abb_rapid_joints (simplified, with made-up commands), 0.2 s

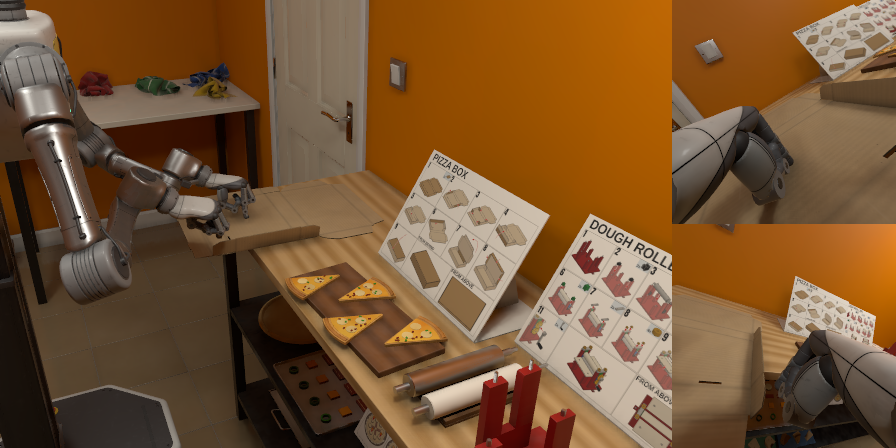R joints 4 43 -68 131 -36 -88 105, 414 -181 76, 35 12 -93, 86 -43 27, 0, tips 23 48 87, 19 51 134, 6 47 80, -11 43 71. L joints 14 27 -58 103 -22 -44 71, 550 32 14, 30 -26 -92, -91 22 -36, 0, tips 22 -48 87, 19 -50 134, 7 -47 80, -11 -43 71. Torso joints 893. Base. Camera 82 -1601 810, 38 81 -44, 91 -42 0
T_ROB_R: MoveAbsJ [4.4,42.9,-68.2,130.9,-35.7,-88.3,105.2], v10, fine, tool0;
T_ROB_R: g_MoveTo 0.0;
T_ROB_R: Set_thumb [22.5,47.7,86.6];
T_ROB_R: Set_index [19.1,50.7,134.2];
T_ROB_R: Set_middle [6.4,47.1,80.1];
T_ROB_R: Set_ring [-10.7,43.3,71.5];
T_ROB_L: MoveAbsJ [13.6,26.9,-57.6,102.6,-21.8,-44.5,70.5], v10, fine, tool0;
T_ROB_L: g_MoveTo 0.0;
T_ROB_L: Set_thumb [22.5,-47.5,86.6];
T_ROB_L: Set_index [19.3,-49.6,133.7];
T_ROB_L: Set_middle [6.6,-47.3,80.2];
T_ROB_L: Set_ring [-10.7,-43.5,71.4];
Set_torso [892.8];
Set_base [0.0,0.0,0.0];

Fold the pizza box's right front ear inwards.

T_ROB_R: MoveAbsJ [4.3,42.8,-68.1,130.5,-35.7,-88.0,105.4], v20, fine, tool0;
T_ROB_R: Set_thumb [22.3,48.0,86.8];
T_ROB_R: Set_index [19.0,51.3,134.7];
T_ROB_R: Set_middle [7.1,46.8,80.4];
T_ROB_R: Set_ring [-10.7,43.3,71.4];
T_ROB_L: MoveAbsJ [13.5,26.7,-57.8,101.9,-21.7,-44.2,70.6], v30, fine, tool0;
T_ROB_L: Set_thumb [22.6,-48.1,87.3];
T_ROB_L: Set_index [19.9,-45.1,132.2];
T_ROB_L: Set_middle [6.6,-47.3,80.1];
T_ROB_L: Set_ring [-10.8,-43.5,71.3];
Set_base [0.0,0.1,0.0];
